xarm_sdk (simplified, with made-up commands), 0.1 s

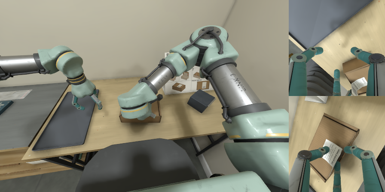R 400 -51 115, 48 -21 -85, -85 13 -51, 46, tips 0 -30 146, 26 15 146, -28 18 146. L 462 216 140, 0 0 -100, 99 -11 0, 81, tips 0 49 147, 42 -24 147, -42 -24 146. Base. Camera 106 -9 531, 69 -9 -72, -13 -99 0
right.set_servo_cartesian([399.7, -51.0, 114.9, -149.3, -6.7, -102.4])
right.set_gripper_position(276)
right.move_thumb(0.0, -30.4, 146.3)
right.move_index(26.0, 14.9, 146.4)
right.move_middle(-27.8, 17.6, 146.1)
left.set_servo_cartesian([461.5, 215.6, 139.6, -180.0, 0.0, 83.8])
left.set_gripper_position(487)
left.move_thumb(0.0, 48.9, 146.5)
left.move_index(42.0, -24.2, 146.5)
left.move_middle(-42.2, -24.2, 146.2)
base.move(0.0, 0.0, 0.0)

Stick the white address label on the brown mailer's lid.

right.set_servo_cartesian([426.7, -54.9, 112.6, -159.3, -4.9, -100.4])
right.set_gripper_position(292)
right.move_thumb(0.0, -30.2, 146.3)
right.move_index(26.5, 15.3, 146.4)
right.move_middle(-31.6, 18.5, 146.3)
left.set_servo_cartesian([461.4, 215.7, 139.5, -180.0, 0.0, 83.8])
left.set_gripper_position(490)
left.move_thumb(0.0, 48.7, 146.6)
left.move_index(41.8, -24.1, 146.5)
left.move_middle(-41.9, -24.0, 146.3)
